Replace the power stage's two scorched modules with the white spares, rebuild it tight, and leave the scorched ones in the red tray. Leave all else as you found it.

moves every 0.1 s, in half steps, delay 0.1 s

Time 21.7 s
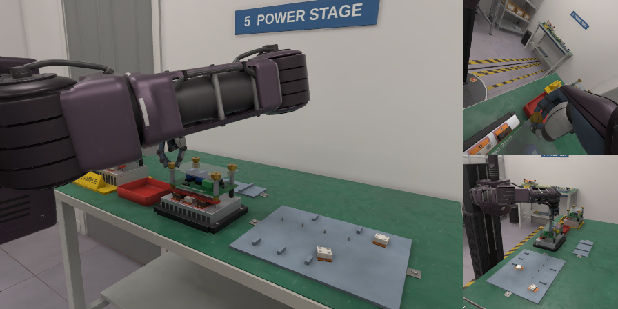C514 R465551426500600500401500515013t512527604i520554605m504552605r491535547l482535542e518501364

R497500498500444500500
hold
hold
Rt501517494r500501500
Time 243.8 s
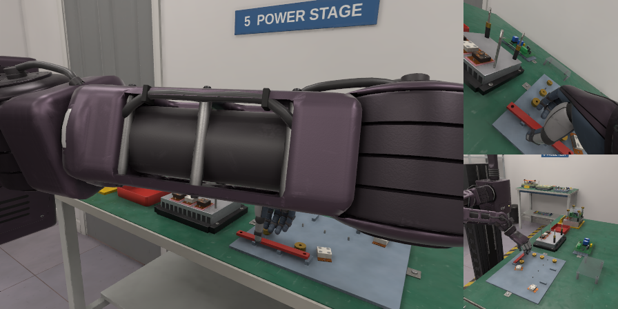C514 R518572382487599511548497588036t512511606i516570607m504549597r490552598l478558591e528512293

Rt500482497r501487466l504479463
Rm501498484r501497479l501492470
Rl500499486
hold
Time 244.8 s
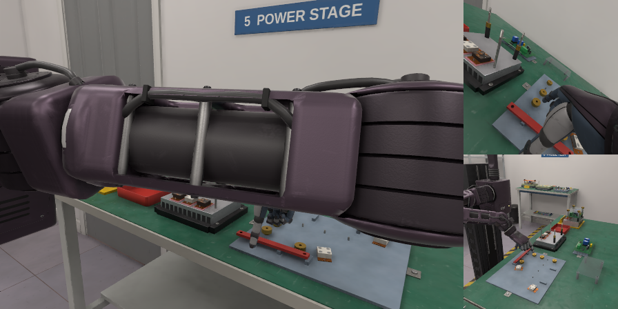C514 R518572382487599511548497588060t512490603i513588604m505536563r492534556l482533550e528512293

R465456528498502496500t500514501i500486501
R452440539496502495500t500512500i500488500
R440426546496504495500t500512500i501494500
R434418552494504494500t500505500i500495500e512436590
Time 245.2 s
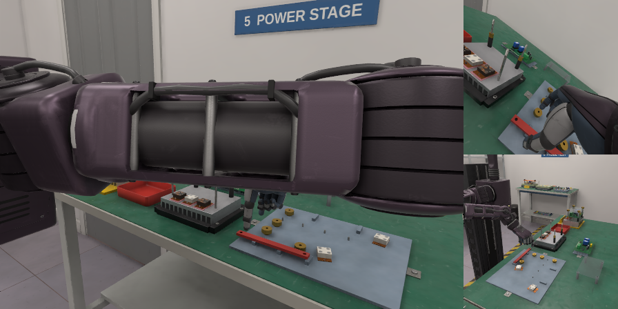C514 R512564387489599510548497587033t513507605i512568605m505536563r492534556l482533550e530509300

R435420550494504494500t500503500i500498500e501426596
R439428548494504494500t500502500e494430592
R442444543496504495500t500500499i500498500e489444582
R449460539496502495500t501505499i501493499m500500499r500500499l500500499e483448576
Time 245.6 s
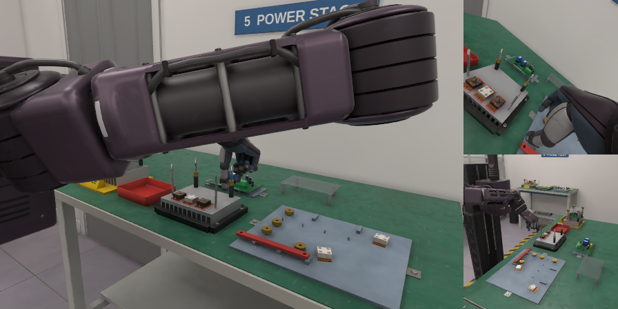C514 R501549396492600506551498586024t513513605i512564605m505536563r492534556l482533550e531496318

R443476545496502495500t500501500i500499500m500501500r499500500l501500500e472440586
R431488554496504495500t500508499i500494499m500500499r500500499l500500499e456428606
R418498563496504495500t500500501i500503501m500500501r500500501l500500501e437424618
R415500566496504495500e422430616
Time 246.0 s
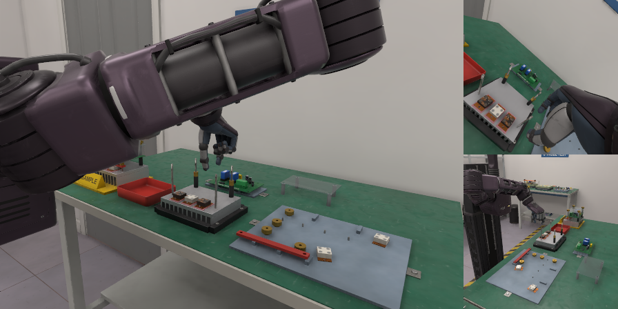C514 R490544405496600504553499585019t513517604i513560605m505537562r491534555l482533550e525484336

R422500561496502495500e424452601
R432502553498502496500e432468583
R447512538499502497500r500500499e442478563
R467530525e458492547
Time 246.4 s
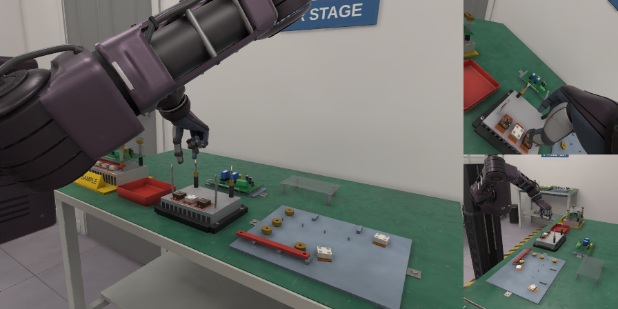C514 R475544417499600501555500584021t513516605i513563606m505536563r492534556l482533551e511473356

R484548511498500499500
R494562503
R498564499
R498554499
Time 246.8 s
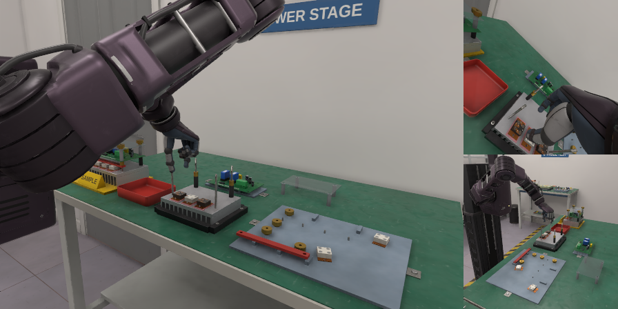C514 R470552420500600500555500583021t513516605i513563606m505536563r492534555l482533551e505475365

R498534499
R498516499
hold
hold
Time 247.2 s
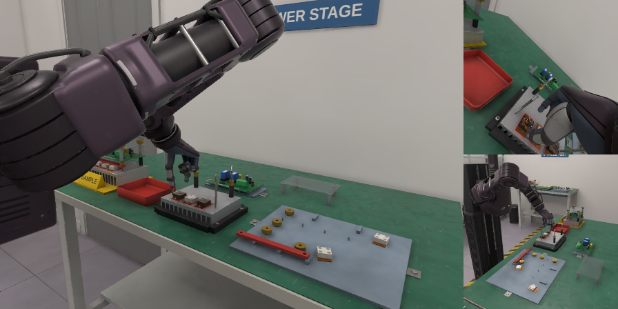C514 R470560420500600500555500584021t513516605i513563606m505536563r492534555l482533551e506480368

hold
R497516501
R497532501e495518516
R497538501
R497532501
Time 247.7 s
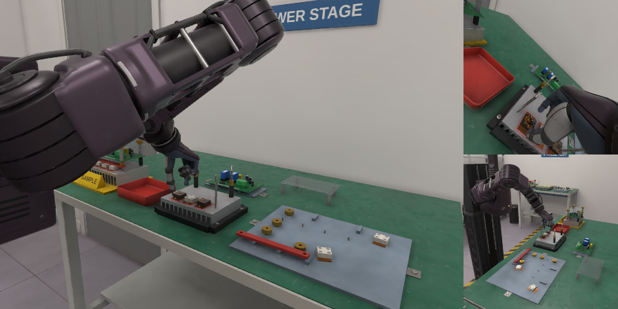C514 R470563420500600500555500584021t513516605i513563606m505536563r492534555l482533551e506482370

R498520499
R498508499
hold
Rt500507500i500493500
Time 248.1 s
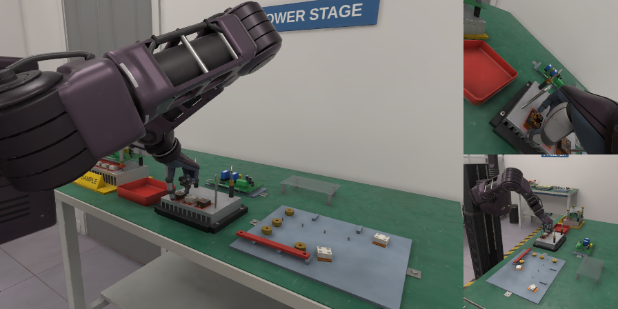C514 R470568420500600500555500584021t513516605i513563606m505536563r492534555l482533551e506485372

hold
Rt500506499i500493499
Rt500506499i500498499
Rt500503499i500494499m500500499l500500499
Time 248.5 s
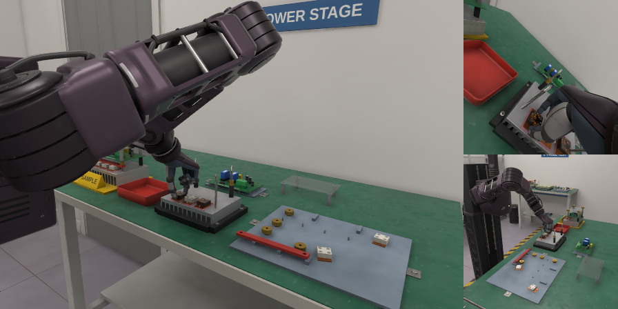C514 R470567420500600500555500584014t513521605i513558606m505536563r492534555l482533551e506485372

Rt500504499i500493499m500500498r500500498l500500498
Ri500494499m500500497
Rt500504499m500500497r500500498l501500498
Rm500500497r500500498l501500498
hold
Ri501495499r500501498l500501498
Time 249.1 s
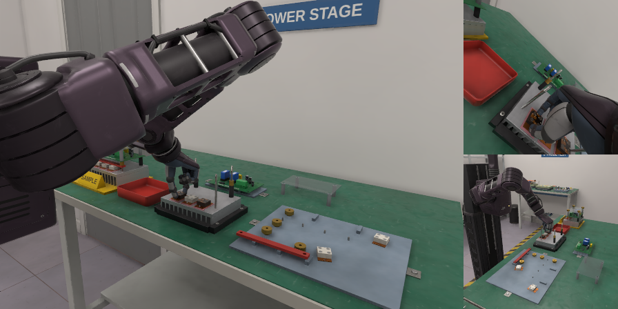C514 R470567420500600500555500584010t513524604i512555605m505537558r492533552l482533547e506485372

hold
R498494499
R498480499t500505499i501494498m500500498r500501499
R497460501t500506499i501493498l500500499
R496444500t500505499i500495499
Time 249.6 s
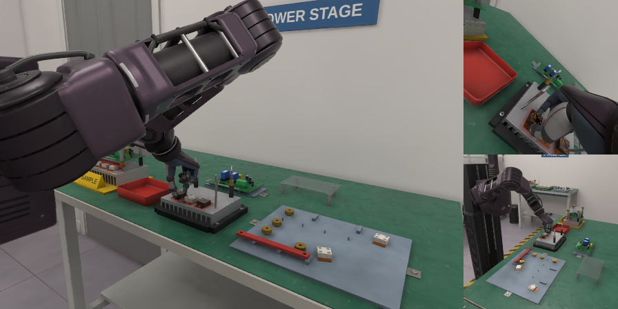C514 R470566420500600500555500584009t513524604i513555605m505537557r492535551l482534546e506484371

R496430500t500504499i500497499e494450471
R498422499e493444465
R497422501i501496499m500500501l500500501
R495432501r500500501
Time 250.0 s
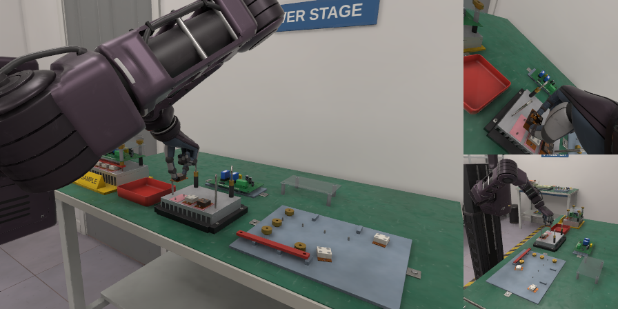C514 R470556420500600500555500584010t512523604i513555605m506537556r492535550l482534545e505475366

R486450512
R471468525
R457486537
R446496547
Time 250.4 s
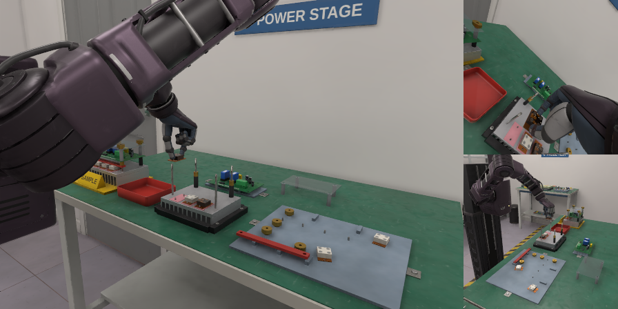C514 R468543422500600500555500584010t512524604i513555605m506536557r492535551l482534546e503470363

R442512551e446510556
R438530554e440520562
R437548556e440534567
R435562559t501504499i500495499e447562571
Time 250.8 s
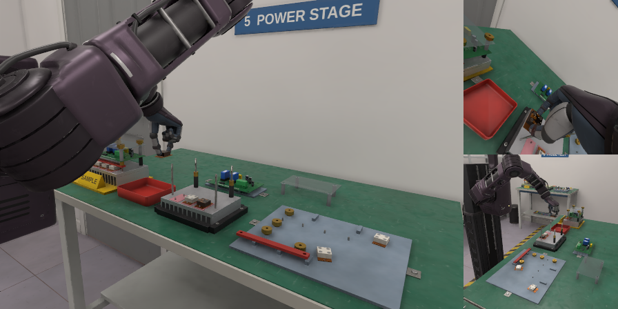C514 R457545432500600499555501584010t512524604i513555605m506536557r492535551l482534546e493472374

R435568559t501505499i500494499r500500499e460590572
R436570557t501506499i501493499m500501499l501500499e467612567
R442566551t501507498i501493498m500501498r500500498e473616554
R451562543t501508498i501492498l500500498e474610540
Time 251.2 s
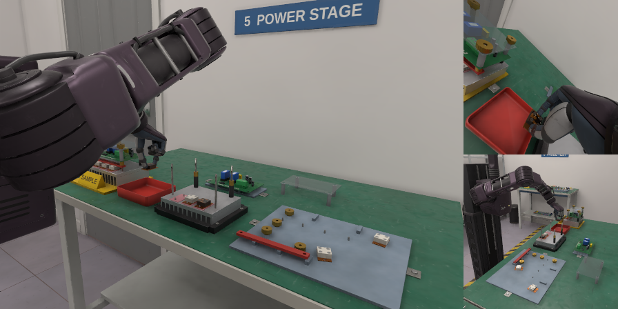C514 R447556442500600499555501584009t513524604i513555605m506536557r492535551l482534546e484487387

R467558529m500500498r500501498e479596527
R482558515i501492498m500500498e492580514
R492554505t500507498i501493498l500501499e499564506
R497544501t500504499i501496499m499500500e501548503
